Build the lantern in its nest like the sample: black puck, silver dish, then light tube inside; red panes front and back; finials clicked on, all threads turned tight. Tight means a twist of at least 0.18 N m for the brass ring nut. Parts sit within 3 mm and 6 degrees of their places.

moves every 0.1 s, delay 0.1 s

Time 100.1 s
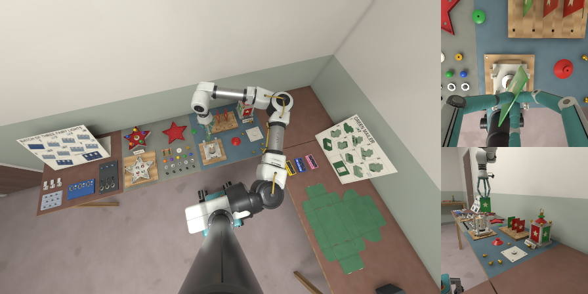C569 R480711359505600501598495482000t500493699i504503699m496503699e566638354

R477496465497463499500e478496503
R483506473498473499500e484502503
R490514482499483500500
R495514491
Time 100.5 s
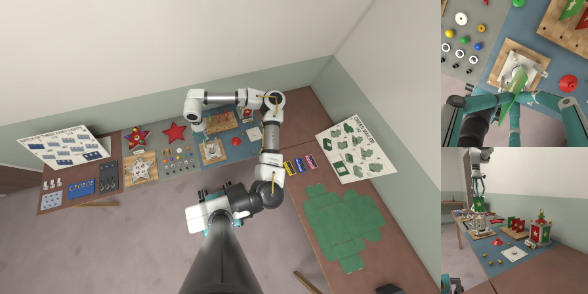C569 R474711349506600501598493521000t500493699i504503699m496503699e558637355

R498508496500496500500
hold
hold
hold
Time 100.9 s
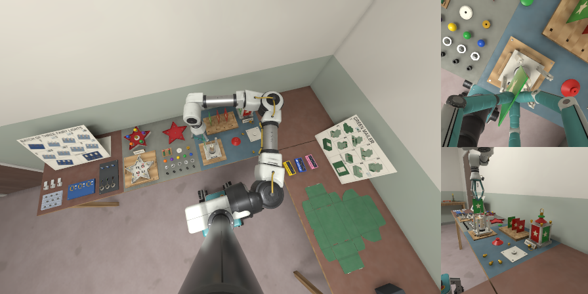C569 R473715348506600501596493526000t500493699i504503699m496503699e556639356

hold
R500499499500501501500i482482489m517483490
R500500500500501502500
R501500500500501503500
R502501501500500503500
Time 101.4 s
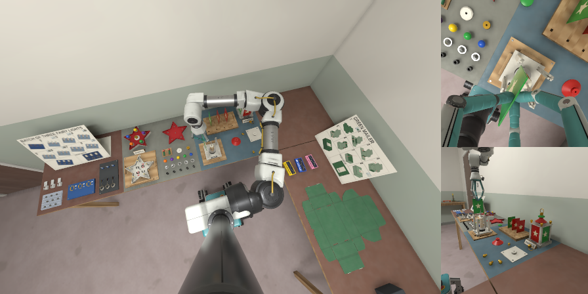C569 R473715348505600501596495526000t500493699i505502699m496503699e557640356

R501502500500500503500
R500503500
R500504499
R500505499500500501500
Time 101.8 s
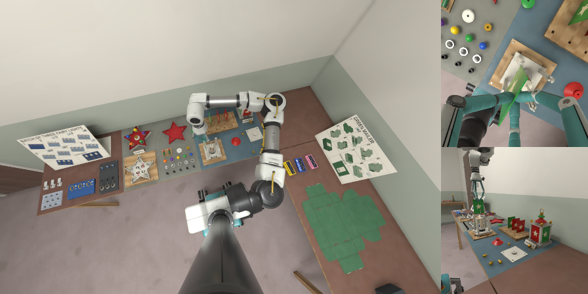C569 R473716348502600501597498526000t500493699i505502699m496503699e560641355

R500505498
R499505498
R499505498i483481489m516483490
R499505499
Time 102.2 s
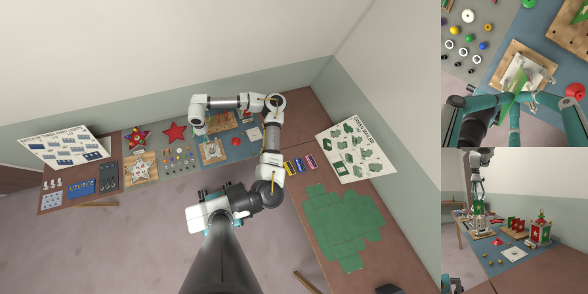C569 R473718348501600501597499526000t500493699i505502699m496503699e561642355

R499504499
hold
hold
hold
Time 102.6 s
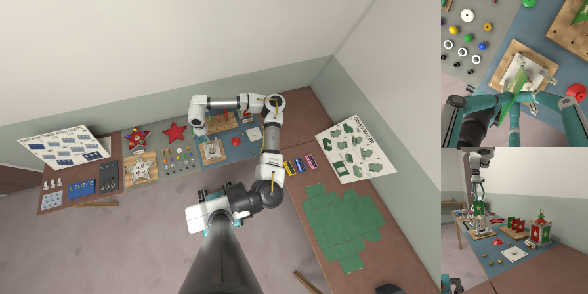C569 R473720348501600501597499526000t500493699i505502699m496502699e561643355

hold
R499500498500501500500
R499501498
R499502498
R499502498
R499502498
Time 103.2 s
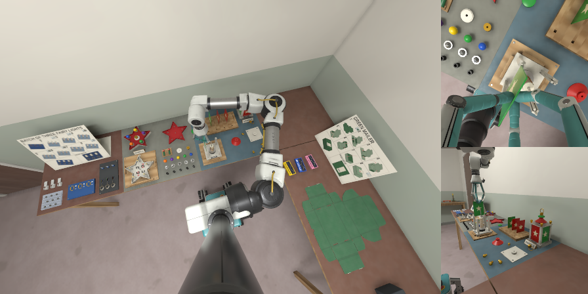C569 R473720348501600501597499525000t500493699i505502699m496502699e560643356

R499502498t500522491i484481490m515483491
R499502499
hold
hold
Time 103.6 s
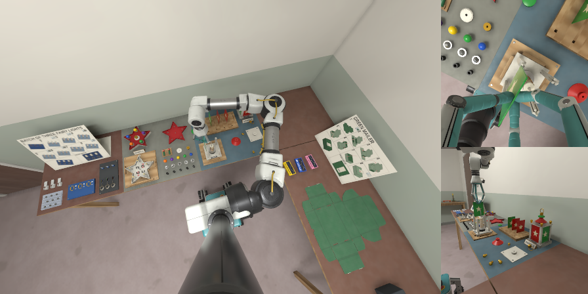C569 R473721348501600501597499525000t500493699i505502699m496502699e560644356

hold
R500505498
R500512498
R501519499
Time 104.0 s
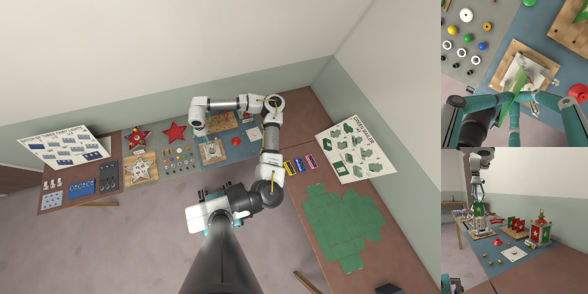C569 R473722348501600501597499525000t500493699i505502699m496502699e560644356

R500523499500500501500
R500527499
R500530498
R500532499500500500500
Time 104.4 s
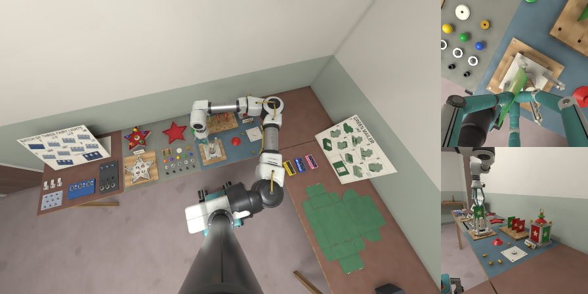C569 R474731348500600501597499525000t500493699i505502699m496502699e561648356

R499532499i485481490m514483491
R499533499e499516500
R499532498e499515500
R500529499e500512500
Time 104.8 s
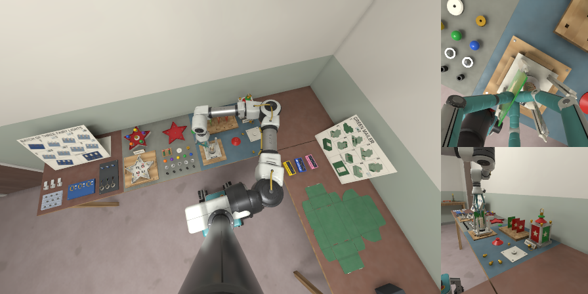C569 R474742348501600501597499525000t500493699i505502699m496502699e560654356

R500525499e501511500
R499515499e501510499
Re501507499
R499501498
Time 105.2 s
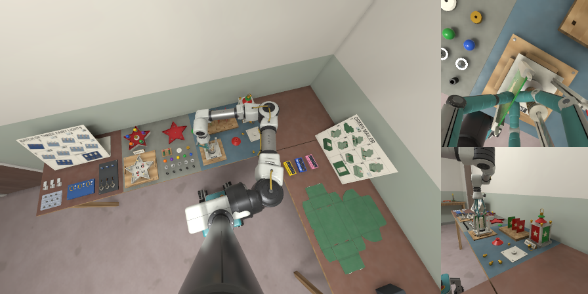C569 R474750348500600501597499525000t500493699i505502699m496502699e559658356

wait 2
Rm513482491
Rt500511496i492490496m507491496
Rt500501500i500500501m501500500
Rt500499500i501501500m499501500
Rt500499500i501501500m499501500
Rt500499499i502500499m498500499
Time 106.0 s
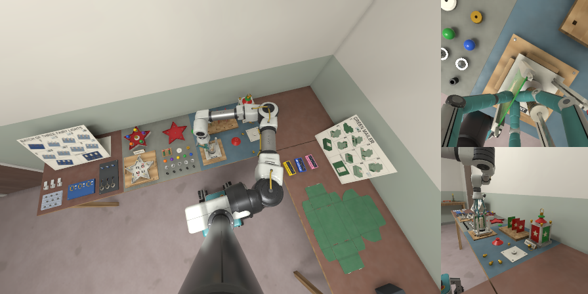C569 R474750348500600501597499525002t500491700i506504700m495504699e559659356

Rt500498500i502500500m497501500
Rt500492500i508504500m491504500
Rt500493500i507504500m493504501
Rt500496500
hold
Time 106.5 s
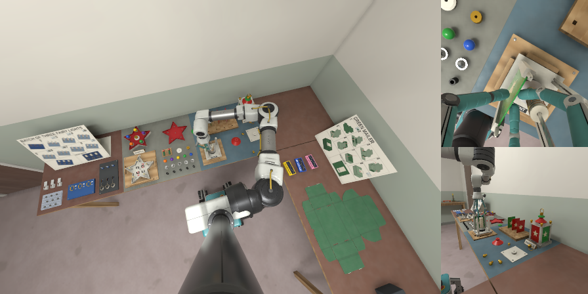C569 R474750348500600501597499525018t500483700i513507699m487507699e559659356

Rt500501500
hold
hold
R499488499t500498500i502501500m498501500
R499474500
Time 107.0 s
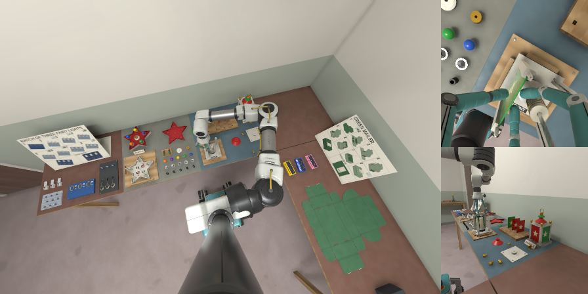C569 R474750348500600501597499525019t500484700i514508699m486508700e559659356

R500456503500502500500m498501500
R500445508500504500500i500501500
R501443522500510500500
R502450537500516500500e508475499
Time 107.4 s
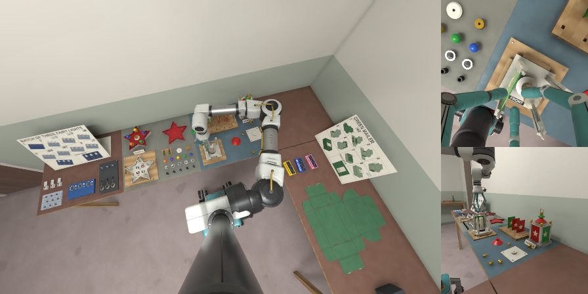C569 R474736350500600501598500522024t500482700i516509699m484509700e561653356

R503469553500523500500e506484498
R504488563500527500500
R505505568500529500500
R505515569500530500500
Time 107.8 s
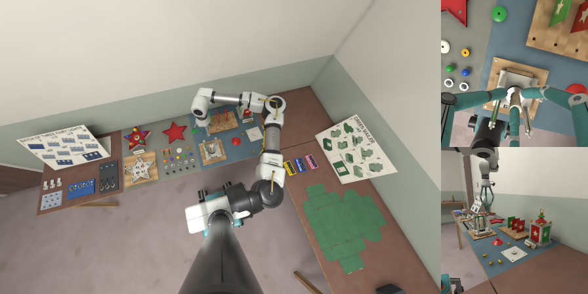C569 R475726368500600500600500496024t500482700i516509699m484509700e562646355

R505520569501530500500
R504522568501530500500
R504522568501529500500
R505522568501529500500
